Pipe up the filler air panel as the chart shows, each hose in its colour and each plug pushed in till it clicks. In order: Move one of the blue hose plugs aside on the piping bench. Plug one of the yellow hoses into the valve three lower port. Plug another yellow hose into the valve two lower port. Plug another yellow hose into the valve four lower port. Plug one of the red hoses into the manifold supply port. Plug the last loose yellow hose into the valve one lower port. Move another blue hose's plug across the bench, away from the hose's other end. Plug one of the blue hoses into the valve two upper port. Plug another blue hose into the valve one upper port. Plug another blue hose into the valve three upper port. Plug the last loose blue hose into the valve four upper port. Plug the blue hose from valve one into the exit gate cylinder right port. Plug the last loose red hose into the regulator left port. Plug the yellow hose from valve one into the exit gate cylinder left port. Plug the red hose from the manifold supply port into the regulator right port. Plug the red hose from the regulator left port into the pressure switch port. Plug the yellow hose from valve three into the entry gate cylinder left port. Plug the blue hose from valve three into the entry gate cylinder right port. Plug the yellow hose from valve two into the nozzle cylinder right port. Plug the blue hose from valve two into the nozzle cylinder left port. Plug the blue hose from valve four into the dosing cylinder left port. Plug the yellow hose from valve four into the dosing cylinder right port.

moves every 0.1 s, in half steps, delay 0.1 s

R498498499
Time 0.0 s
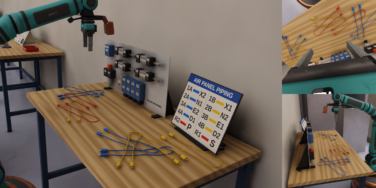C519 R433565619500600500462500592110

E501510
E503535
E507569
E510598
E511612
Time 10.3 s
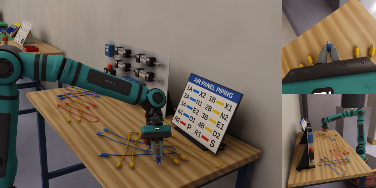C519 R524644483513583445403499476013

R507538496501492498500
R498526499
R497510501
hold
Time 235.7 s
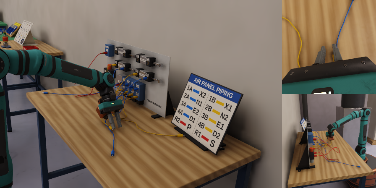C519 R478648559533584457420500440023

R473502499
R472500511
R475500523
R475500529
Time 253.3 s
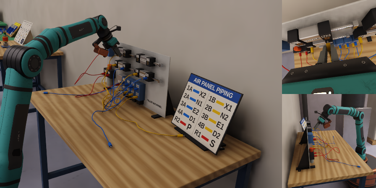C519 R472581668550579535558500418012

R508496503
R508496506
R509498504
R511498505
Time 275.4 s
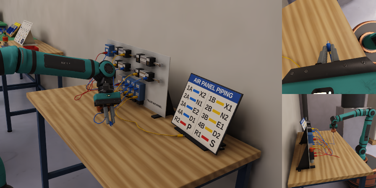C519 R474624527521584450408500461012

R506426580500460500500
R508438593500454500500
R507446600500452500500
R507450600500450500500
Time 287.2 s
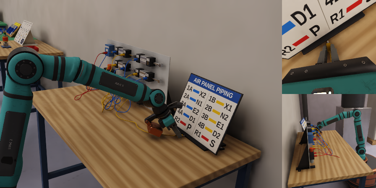C519 R553651553559580506510500401012

R438430496500498500500
R436422501500496500500
R437420509500494500500
R440418517500492500500
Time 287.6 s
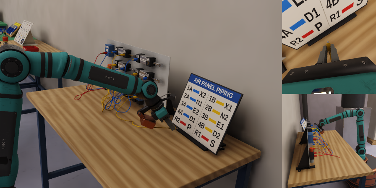C519 R543639552559580507511500401012

R441418521500490500500
R442416524500490500500
R443418526502490500500
R445418525502490500500
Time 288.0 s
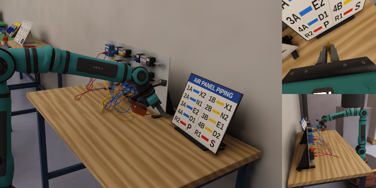C519 R532624556559580510517500401012

R445416524500488500500
R444418525500488500500
R445418525500490500500
R444418526500490500500
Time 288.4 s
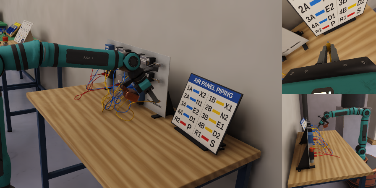C519 R522609561558580514524500403012

R446418525500490500500
R445416528500488500500
R445418532499488502500
R446422544501486503500
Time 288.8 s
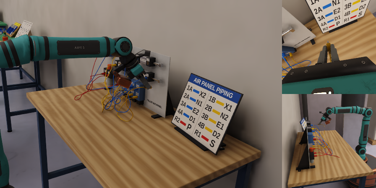C519 R512594566557580518530500405012

R451426559501484503500
R460438581499482502500
R468448599499482504500
R472456612498480504500
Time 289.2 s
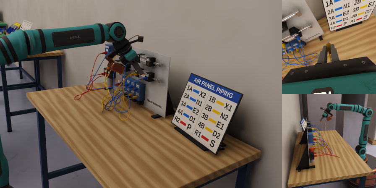C519 R503581576554581523539500408012

R475460614498480504500
R476460608498480504500
R478466601500482504500
R488482590501484503500
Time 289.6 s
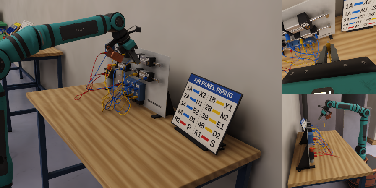C519 R498573597549583527550499413012

R500502577501488503500
R519530560
R531550543500496500500
R534554525
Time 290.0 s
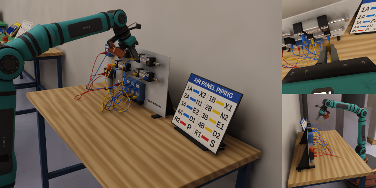C519 R497572611545584530556500417012

R526544515
R514524508
hold
hold
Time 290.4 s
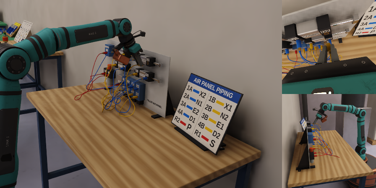C519 R503582617545584531557500418012

hold
hold
hold
R501496496
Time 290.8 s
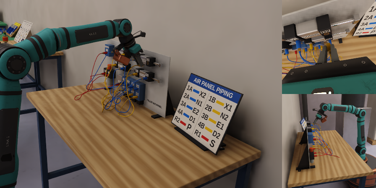C519 R503582617545584531557500418012

hold
hold
hold
R503492500506500495500
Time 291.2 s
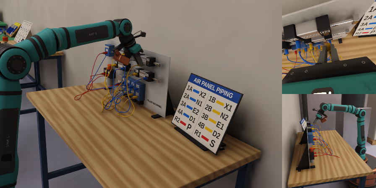C519 R504582617545584531557500418012

R508486503510500490500
R512484504
R511488505503500495500
R511494505
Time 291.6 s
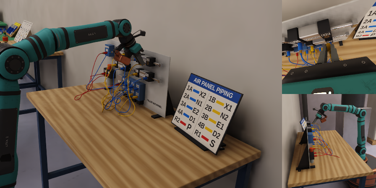C519 R505581618549580534557500418012

R509494504
R508494503
R508496503
R508500506
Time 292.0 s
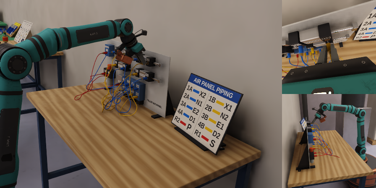C519 R507580619549580534557500418012

R509500504
R511498505
R513498506
R514500508
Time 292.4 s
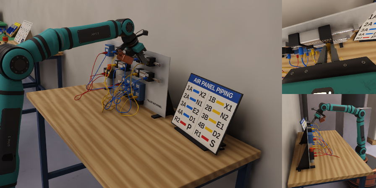C519 R509580620548580534557500418012

R514500508
hold
hold
R501498498
